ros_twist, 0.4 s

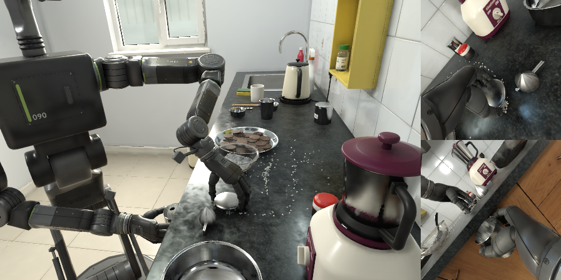R 363 220 854, 3 100 -9, 100 -3 0, 68, tips 15 6 124, 21 88 126, 4 89 125, -12 89 121, -28 89 109. L 480 331 925, 2 0 -100, -89 -45 -2, 72, tips 14 -2 124, 22 -89 125, 4 -89 125, -13 -82 121, -28 -84 109. Camera 980 -40 1410, -76 50 -42, 57 82 -6

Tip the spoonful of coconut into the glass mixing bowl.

right_twist: {linear: {x: 0.000, y: 0.000, z: 0.000}, angular: {x: 0.00, y: 0.00, z: 0.00}}
right_gripper: {position: 0.054}
right_thumb: {thumb_x: 0.000, thumb_y: 0.000, thumb_z: 0.000}
right_index: {index_x: 0.000, index_y: 0.000, index_z: 0.000}
right_middle: {middle_x: 0.000, middle_y: 0.000, middle_z: 0.000}
right_ring: {ring_x: 0.000, ring_y: 0.000, ring_z: 0.000}
right_little: {little_x: 0.000, little_y: 0.000, little_z: 0.000}
left_twist: {linear: {x: -0.068, y: -0.065, z: 0.000}, angular: {x: 0.01, y: 0.01, z: 0.07}}
left_gripper: {position: 0.057}
left_thumb: {thumb_x: 0.000, thumb_y: 0.000, thumb_z: 0.000}
left_index: {index_x: 0.000, index_y: 0.000, index_z: 0.000}
left_middle: {middle_x: 0.000, middle_y: 0.000, middle_z: 0.000}
left_ring: {ring_x: 0.000, ring_y: 0.000, ring_z: 0.000}
left_little: {little_x: 0.000, little_y: 0.000, little_z: 0.000}
